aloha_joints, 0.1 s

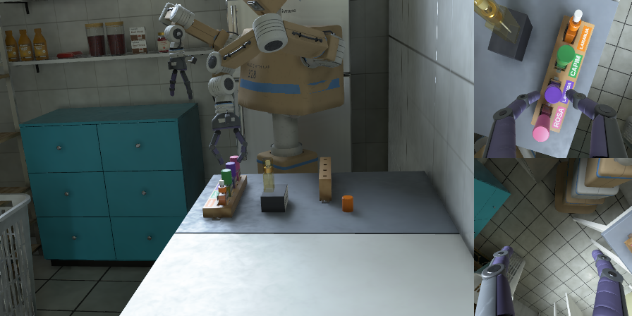R joints 132 42 -104 126 -84 32 83, 308 -270 271, 0 0 -100, 0 100 0, 126, tips 0 -74 146, 0 74 147. L joints 111 12 -123 96 -72 7 -34, 425 224 122, 11 24 -97, 90 -43 0, 41, tips 0 29 146, 0 -29 146. Torso joints 529. Base. Camera 1321 1584 581, -54 -80 -27, -81 58 -7
[1.929, 0.201, -2.144, 1.677, -1.262, 0.130, -0.602, 0.33, 0.000, 0.029, 0.146, 0.000, -0.029, 0.146, 2.300, 0.735, -1.815, 2.206, -1.458, 0.564, 1.441, 1.00, 0.000, -0.074, 0.146, 0.000, 0.074, 0.147, 0.529, 0.000, 0.000, 0.000]

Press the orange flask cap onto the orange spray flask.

[2.014, 0.328, -2.122, 1.752, -1.292, 0.188, -0.636, 0.33, 0.000, 0.030, 0.146, 0.000, -0.029, 0.147, 2.300, 0.734, -1.815, 2.207, -1.457, 0.565, 1.443, 1.00, 0.000, -0.074, 0.146, 0.000, 0.074, 0.147, 0.529, 0.000, 0.000, 0.000]
